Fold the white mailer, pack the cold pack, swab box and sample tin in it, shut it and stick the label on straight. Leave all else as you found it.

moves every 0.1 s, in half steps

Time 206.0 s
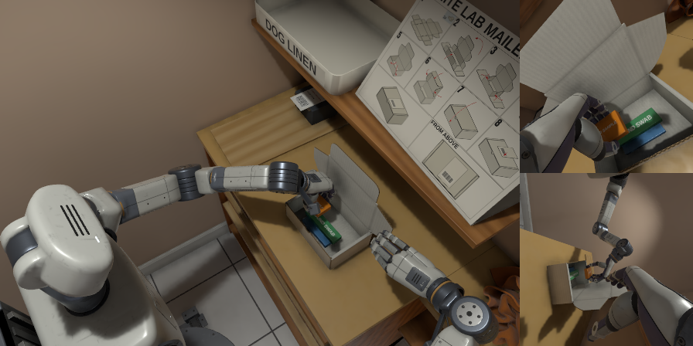C555 R561725343507567574412469537094t515492624i521601626m504601625r487602622l472601604e528720245 L523751394499600500416499446044t515484624i521426625m504425625r487426622l472430609e430736409

L535566444
L518574471
L507562488e489522491
L500536500
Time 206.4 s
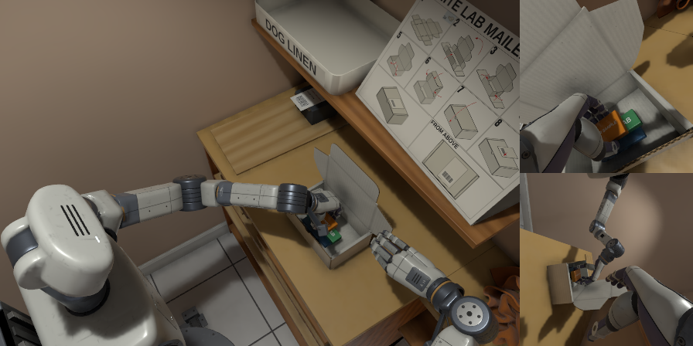C555 R561725343507567574412469537094t515492624i521601626m504601625r487602622l472601604e528720245 L527764389499600500416499446044t515484624i521426625m504425625r487426622l472430609e432740403

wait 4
L500502500t500493500i500504500m500501500
Lt500499500i500500501m500501500r500500501
Lt500502500i500498500m500498500r500498500l500498500
Lt500504500i500496500m500496500r500495500l500495500
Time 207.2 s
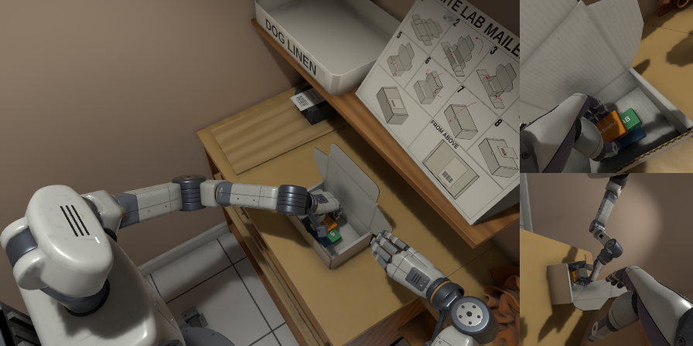C555 R561725343507567574412469537094t515492624i521601626m504601625r487602622l472601604e528720245 L527764389500600500416500446046t515486624i521425626m504425625r487425622l472430609e431741403

Lt500504500i500496500m500495500l500495500
Li500496500m500496500r500496500l500495500
Lt500500499r500496500l500490500
Lt500499500l500493500
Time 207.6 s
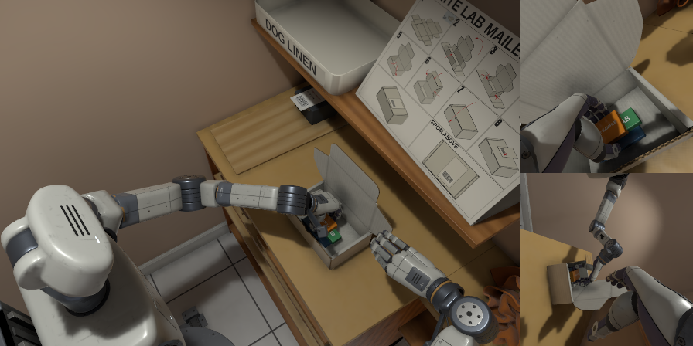C555 R561725343507567574412469537094t515492624i521601626m504601625r487602622l472601604e528720245 L527765389499600500416499446054t515489624i521420626m504420625r487420622l472421610e431741403

L500490500i500499500m500499500l500495500
L500474500
L496444502503506500500t500501500i500498500m500498500r500498500l500497500
L488416503507516498500
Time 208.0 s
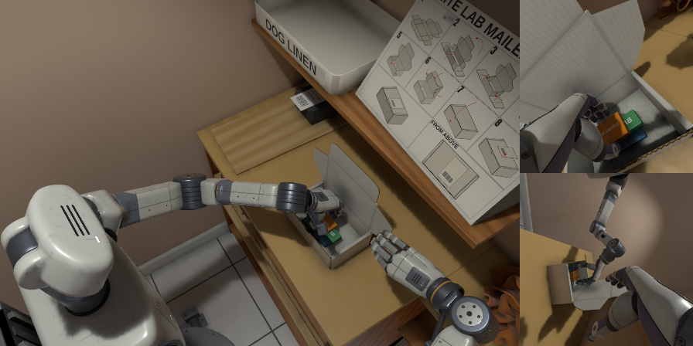C555 R561725343507567574412469537094t515492624i521601626m504601625r487602622l472601604e528720245 L526760389500600500415500447055t515488624i521419626m504419625r487418622l472416610e432739404

L480408510511526496500t500502500i500497500m500497500r500497500l500497500
L477424520510532493500t500502500
L478448529511536489500t500503500i500497500m500497500r500498500l500498500
L480464533511536486500
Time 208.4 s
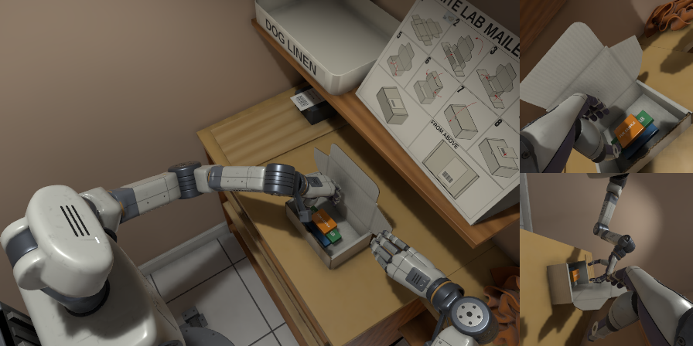C555 R561725343507567574412469537094t515492624i521601626m504601625r487602622l472601604e528720245 L523745392505600507407507464060t515491624i521416626m504416625r487415622l472412610e429734411

L482472534509538485500t500502500i500498500m500498500r501498500l501499500
L482474534509536485500
L482476534509536485500t500502500i500498500m500498500r500498500l500498499
L482476534509536485500t500502500
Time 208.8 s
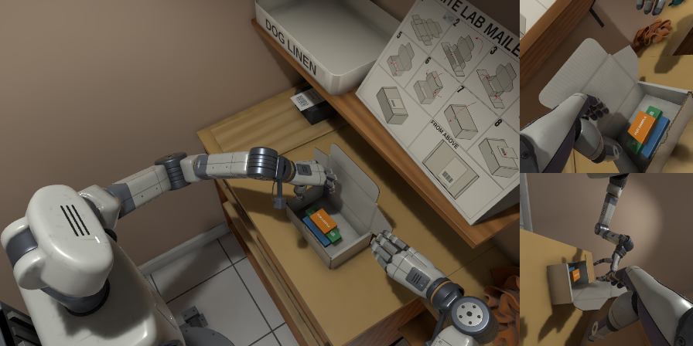C555 R561725343507567574412469537094t515492624i521601626m504601625r487602622l472601604e528720245 L520739399518598512402519489064t515493624i521414626m504413625r488413622l473412609e418734418

L482478534508536486500t500503500i500498500m500498500r500498500l500497499
L482478534509536485500e446484534
L482476534509536485500t500502500i500498500m500497500r500498500l499496499e448484531
L482474534509536485500r500498500
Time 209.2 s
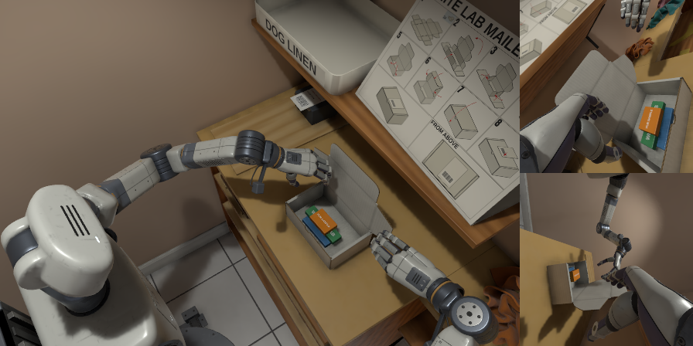C555 R561725343507567574412469537094t515492624i521601626m504601625r487602622l472601604e528720245 L516735405530595512405528514069t515495624i521411626m504411625r488411622l473409609e408731425

L482476534509536485500t500502500i500497500m500497500r500497500l500497499
L484478533509536485500t500502500
L487480533509536485500t500503500i499497500m500498500r500498500l500498499
L487482533509536485500
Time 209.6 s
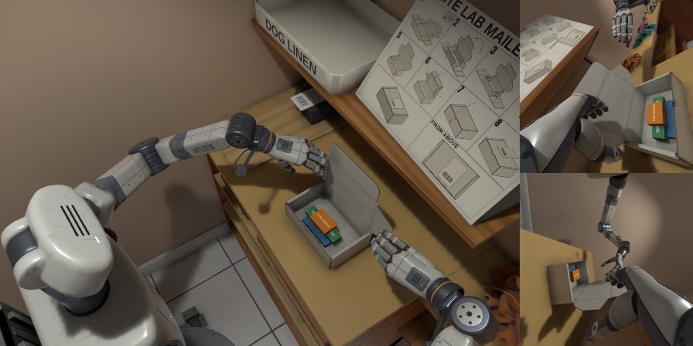C555 R561725343507567574412469537094t515492624i521601626m504601625r487602622l472601604e528720245 L514730412542590509415536538074t515497624i521408626m504408625r488408622l473407608e400729428

L488484531511536486500t500503500i500498500m500498500r500498500l500498499
L490486530511538486500t500502500
R499500504 L494486528512538484500t500502500i500498500m500498500r500497500l499495498
R498500516 L495490526511536483500
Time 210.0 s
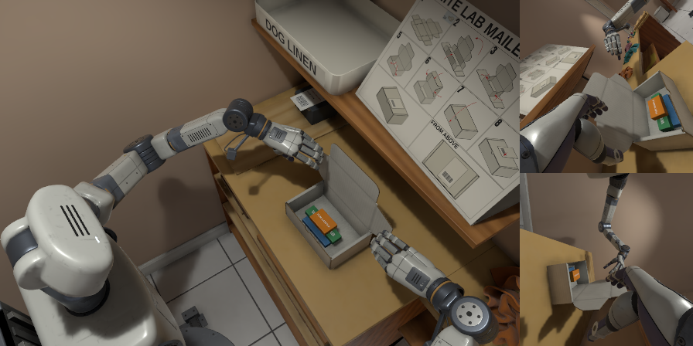C555 R561725343507567574412469537094t515492624i521601626m504601625r487602622l472601604e528720245 L512727417553585504431540560079t515500624i521406626m504406625r488406622l473407608e397728429

R496502525 L498492526509536485500t500502500i500498500m500497500r500498500l499496498
R495502529 L499496524511536486500
R495502529 L501496521511536486500t500503500i500498500m500497500r500498500l500496498
R495500529499500502500 L503498520512538484500t500502500
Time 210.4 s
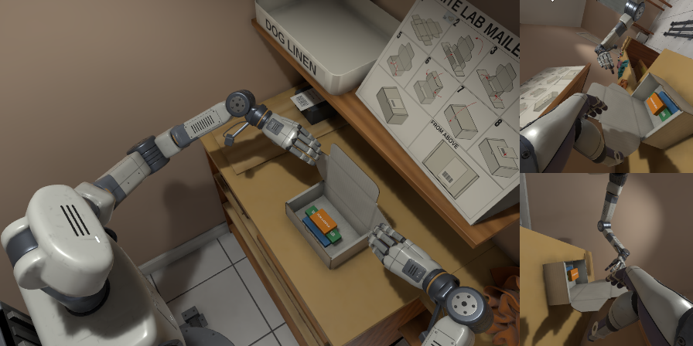C555 R560725348507567574412469537094t515492624i521601626m504601625r487602622l472601604e528721249 L512725422561579496452541577084t515503624i521404626m503403625r487404622l473406607e401729428

R496502528 L505500519511538486500t500502500i500498500m501498500r500497500l499495498
R496502528 L505502519513536487500i500498500
R496502528 L505502519513536487500t500502500i500498500m500498500r500498500l499496498
R496500528 L505500519514536485500
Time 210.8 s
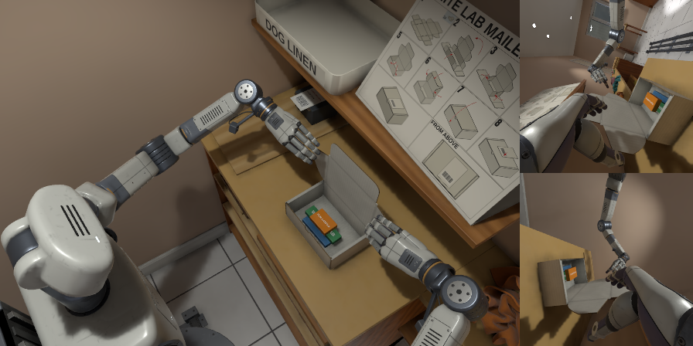C555 R559725353507568573413468537094t515492624i521601626m504601625r487602622l472601604e529721253 L513725425566574486476538589089t515505624i521401626m504401625r487401622l472401605e409727427

R495500529 L507500520512536484500t500502500i500498500m500498500r500498500l500498499
R496502528500498500500 L508502519511536486500m500498500
R496502522 L506502515509528489500t500501500
R499500512
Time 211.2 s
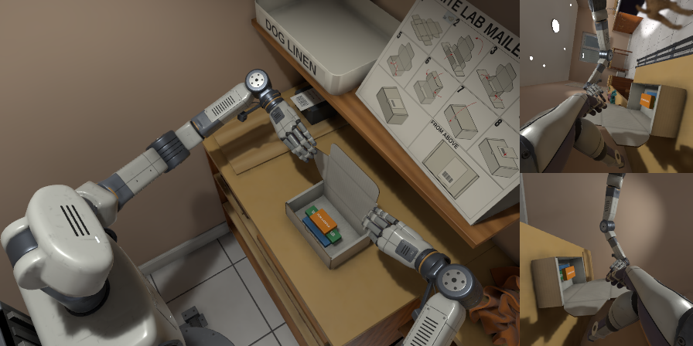C555 R559725359506568573412468536094t515492624i521601626m504601625r487602622l472601604e530721258 L514725428569568475502533594094t515507624i521399626m504399625r487399622l472400605e418720425

hold
hold
hold
R501518518 L516518495501500498500
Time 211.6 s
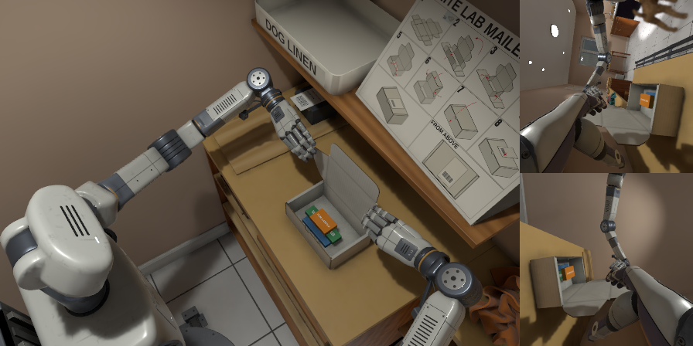C555 R558725359506568573412468536094t515492624i521601626m504601625r487602622l472601604e530721258 L514725428569568475503532595094t515508624i521399626m504399625r487399622l472399604e419720425

R502534537e499504524 L531534489
R501544551 L543544483
R501540551501500498500 L545542481
R490532553 L542530469
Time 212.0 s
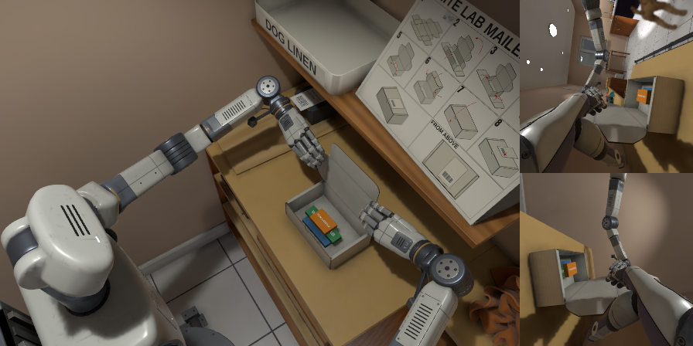C555 R559732367506568573412468536094t515492624i521601626m504601625r487602622l472601604e529722265 L521732426569567475504532595094t515508624i521399626m504399625r487399622l472399604e424720422

R482520549t500502500i500498500r500497500l500498501 L538518461t500498500i500502500m500501500r500502499l500502501
R483508532498502499500t500509502i499496501m500498500 L523508470503498500500t500491502i500504501m500503501
R491504511498506499500t500504500i500497500m500496500r500496500l500497502 L507504488503496500500t500495500i500504500m500505500r500503500l500503502
R496502499500506497500t500498500i500497500m500495500r500497500 L497502498503496500500t500494501i500501500m500502500r500504500l500503502e484506508
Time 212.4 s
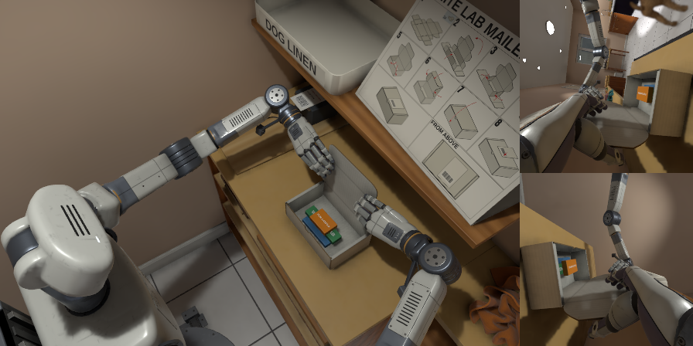C555 R556735374508568573413469538087t515496625i521597626m504600625r487598622l473599605e529724269 L526735421570568477502530595087t515504625i521403626m504402626r487401621l472401605e427722419

R494504498500506497500i500499499m500495500r500495500l499500500 L497502498503496500500t500482502i500507501m500504500
R497504498500506497500i500498499m500495500l500502499 L497504498503494500500t501468501i499514502m500507500
R497504498500508497500i500497499m500495500r500495500l500502499 L495504496503492500500t501465499i499516502m500508500
R495504496498508496500i500496500m500496500l500502499 L495504496504490501500t501473496i500514500m500508500r500503500l500499500
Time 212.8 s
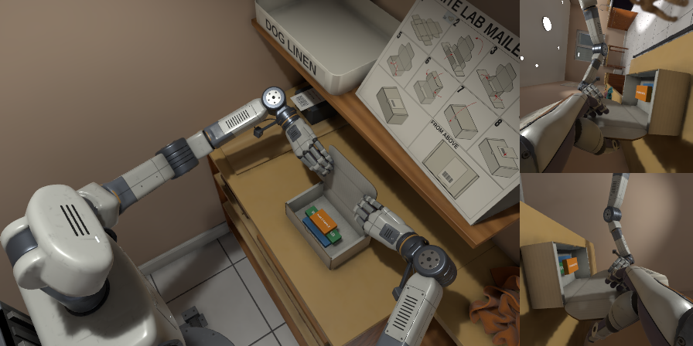C555 R556735373512568573414471541087t515491624i521594625m504593625r487593622l472599605e528725266 L525735420571568480499529596050t516477626i520416628m504409625r487404621l472403606e423724421

R495504496498510496500t500509502i500497501m500499500r500496500l500502499 L497504498504490501500t502476490i500522494m500520498r500510500
R494504498498510496500t501524503i500491501m500496499 L496506495504488501500t501492495i500514496m500516499r500520500
R494504498498512496500t502537502i499484501m500493500l500499500 L496504495504486501500t501494497i500512497m500518499r500520501
R491504498498514496500t502534500i499485500m500493500l500499501 L495504494504484501500t501502500i500500501m500505500r499514501l499502501
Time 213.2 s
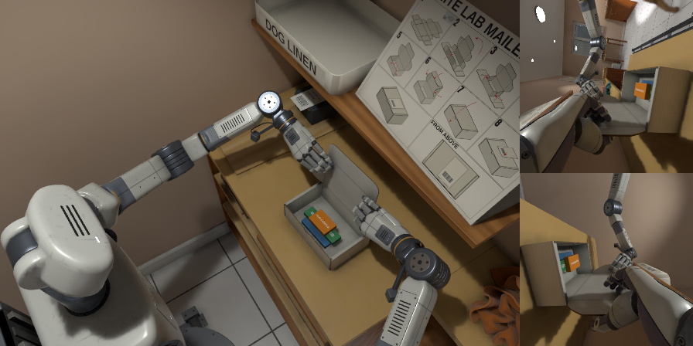C555 R555736372519568570416474548060t515511627i521583626m504588625r488590622l472601604e528726262 L525736420572568488492526596018t514465622i520435624m504428624r488416622l473404606e419727422

R490504500498516496500t501522497i500489499m500492500r500496500l500501500 L495506494504484501500t501510502i501493501m500498501r499509500l499509503
R489504501495518496500t501514495i500491498m500491499r500491500l500503499 L495506494506482502500t501521502i501482501m500487501r500500499l500511503
R489504501496518495500t499489497i501500499m500492500r500487500l500479505 L496508495506480502500t502514502i500491501m500494501r500505499l500514502
R489502501496520495500t499478499i501507500m500499501r500494500l500480505 L496504492506478502500t501513501i500493500m500495500r500501499l500506500
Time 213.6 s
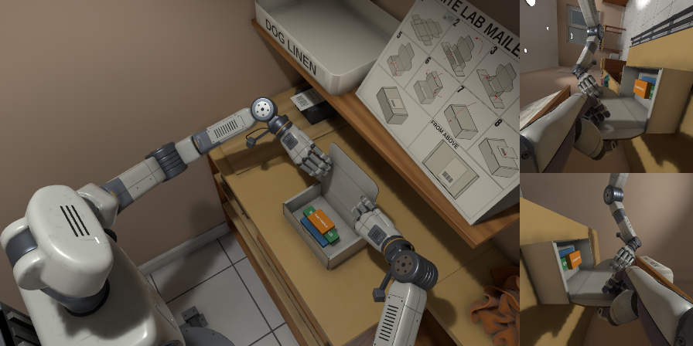C555 R554737372528569566421478557029t516530623i521571625m504577625r488581622l472596606e528726257 L524737419572569498482522596046t514483624i521423625m504422625r488419622l472416610e413730423

R490502500496520495500i500505501m500499501r500495500l500485503 L495506491506478502500t501504501i500501500m500502500r500505499l500503500
R490502500495522496500t500488499i500502500r500497500l500494500e504484475 L496504489506478502500t502502500m500501500r500504500l500501500
R490504500494524495500t500496500m500499500r500493500l500493500 L497504490506476502500t501491500i500504500m500502500r500507500l500507500
R490504503495524494500t501515500i500493499m500497499l500493500 L499504489506476502500t502477497i500509499m500504499
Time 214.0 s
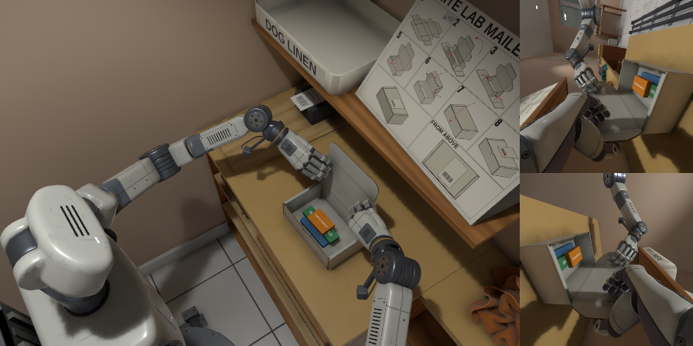C555 R552737372540570559429482569053t514509623i521576625m504577626r488576622l472578609e528723253 L523737418570570511467518593048t515487624i521424625m504423625r488424621l472421610e408732424

R490504503495524494500t502531496i500487498m500493498 L499504492508476503500t503466492i500515497m500507498e480494510
R489504504495524496500t504540491i499483496m500491497 L500504490508474503500t503468490i499514497m500508498
R488502506495526496500t503526493i500490497m500495498 L500502487508474503500t503474490i499512497m500508498r500501500l500502500
R487500507495526496500t502518494i500491498m500493499r500494500l500494500 L501500486505474504500t502481492i500510498m500510499r500508500l500509500
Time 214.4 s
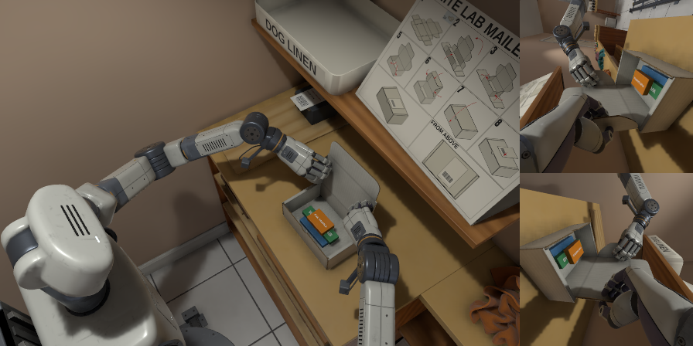C555 R551738372551571549441487580009t517540619i520560622m504568623r488572622l472574609e529721251 L522738417566570527452512587005t517456618i520441622m504432623r488428621l473425609e404732426

R487500507494526495500t500508498i500496500 L501500486505474504500t501488495i500508498r500509500l500509500
R488500509495526496500t501510496i500495499m500495500 L503500487505474504500t501490496i500507498r499507500
R491500508494524498500 L503502487505476504500t502486494i500510497m500505499r499506501l499505500
R491502508494522498500t502516493i500489497m500492499r500492500l500493500 L505502486505478504500r499502501l499502500
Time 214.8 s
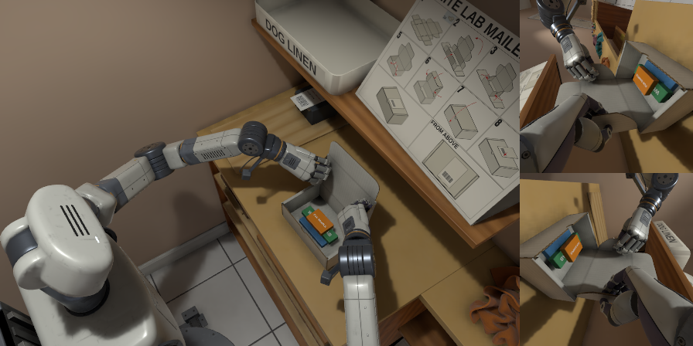C555 R549738373560571537455491589002t517544618i521558622m504563623r488567622l472568609e529722254 L522738415559571539438509578000t515455619i521442623m504441622r488436621l473435609e405732425

R491502508494520498500l500492500 L504502488504480505500t504483492i500511496m500504499r500502501l500505500
R491502508497518498500i499488496r500495498l500494500 L504504488502482504500t504481491i499511496m500503500
R492502507497516498500t502518492i499487496m501493499r500494498l501498500 L504504488502484504500t505479489i499513495m500504499r499502501l500504500
R491502505498514499500t502519491i499486495r500496499l501499500 L504504488500486503500t505478489i499514495m500505499l500503500
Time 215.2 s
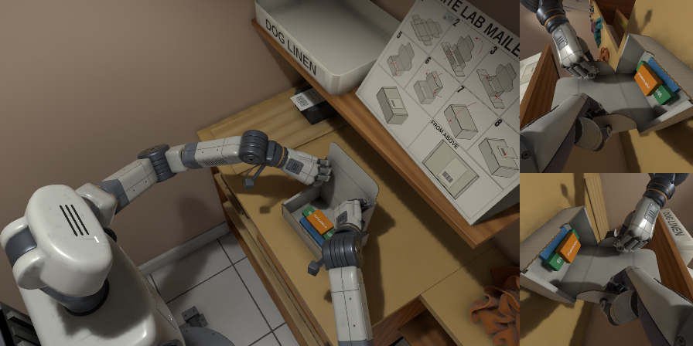C555 R547738374565571528466494594000t517544619i521556623m504559624r487561621l472562609e528724259 L523738413553570548429506570000t515455620i520443623m504442623r488439622l473440609e407733424

R491502505500514500500t502520491m500493498r500498500 L503502487500488503500i500515494m501506498l500503500
R491502505500512500500t502521489i499484493m500492497r501498499l500498499 L501502486499488502500t506477488i500516494m501506499r499499502
R491502505499510502500i499483493 L501502486499490502500t506476487i500517493r499499502l499502500
R492502504t502521489r500496499 L501504488499494502500t506475486i499517493m500507498
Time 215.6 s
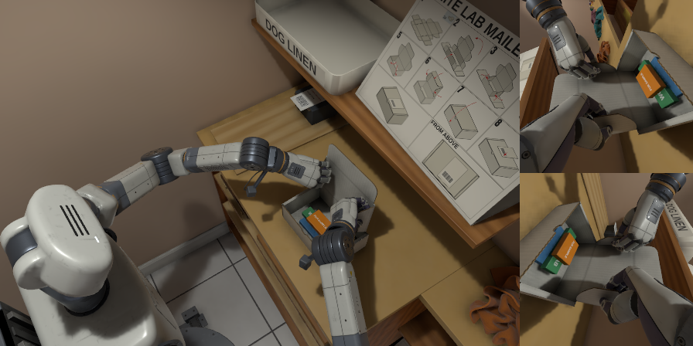C555 R546738374567571522474495596000t517545620i521556624m504557624r488559621l473560609e528726262 L523738411549570552423506564000t515456621i522444624m505444624r488443622l473443609e409734423

Rr500497499 Lt506473485i498518492r499499502l498502500
R497502500500500500500 Ll499501500
hold
Lt507472484m500506497l500501500
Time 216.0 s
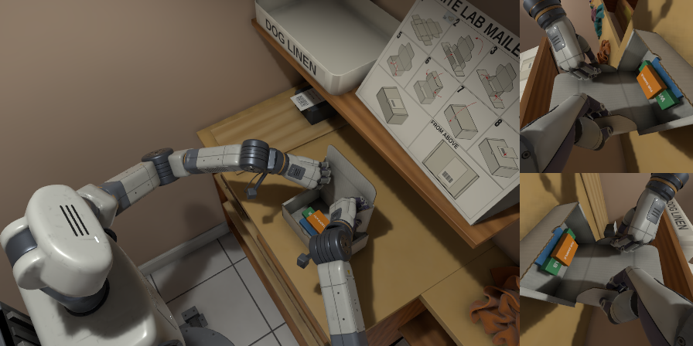C555 R546738374567571521475495597000t517544620i521556624m504557624r488557621l473560608e528726263 L522738411548570553423506563000t515457622i525445624m504445624r488445622l473444609e409735422

R494506498504500495500t501517493i499485494m500495499r500499500 L496510495502500497500t506477489i495514494m500504498
R485514493508500486500t501513495i499487495m500497499r500500501l500501501 L487516490509500489500t506481492i495512495m500503499
R477522487513498477500t500511496i499489496 L480524487512500481500t505483493i497511495m500502499r499496502
R475528486514498475500t500509496m500498499 L477528487514500478500t506485494i499511496r500498501
